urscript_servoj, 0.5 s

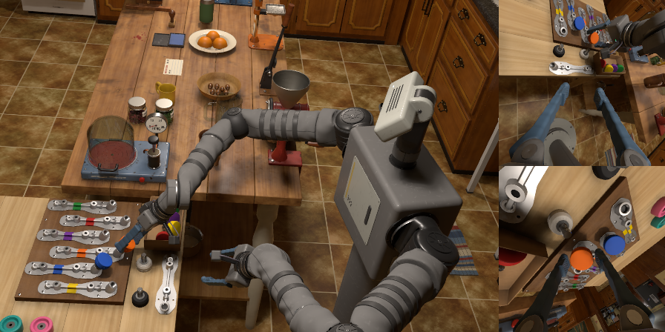R joints 73 36 -85 91 67 -86 137, 695 -205 22, 56 -12 -82, 65 67 35, 55. L joints 103 42 -115 129 -141 42 77, 484 10 122, 40 -59 -70, -45 -80 40, 53. Camera 712 994 1346, -22 -73 -65, -97 21 9
servoj([1.2687, 0.6228, -1.4903, 1.5850, 1.1768, -1.5077, 2.3860]) # right
rq_move(142) # right
servoj([1.7895, 0.7366, -2.0109, 2.2502, -2.4648, 0.7274, 1.3510]) # left
rq_move(145) # left

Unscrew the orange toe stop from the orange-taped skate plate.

servoj([1.2290, 0.6176, -1.4316, 1.5860, 1.1603, -1.5420, 2.8336]) # right
